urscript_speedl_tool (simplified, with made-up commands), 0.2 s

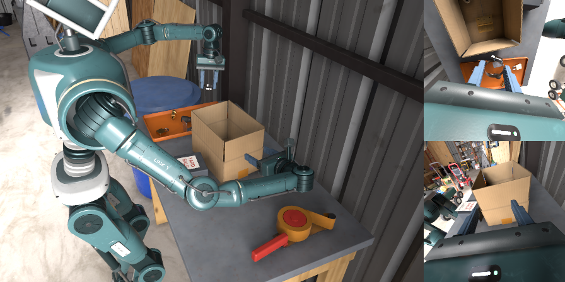R 148 638 858, -50 19 84, 86 1 51, 70. L -19 540 1200, -9 99 -4, -99 -10 -11, 40. Base. Camera 1609, 0 56 83, 100 1 0

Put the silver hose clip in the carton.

right: speedl(in_tool([0.000, 0.000, 0.000, 0.00, 0.00, 0.00]), a=5)
right: rq_move(93)
left: speedl(in_tool([0.272, -0.085, 0.016, -0.05, 0.01, -0.37]), a=5)
left: rq_move(252)
set_base([0.000, 0.000, 0.00])
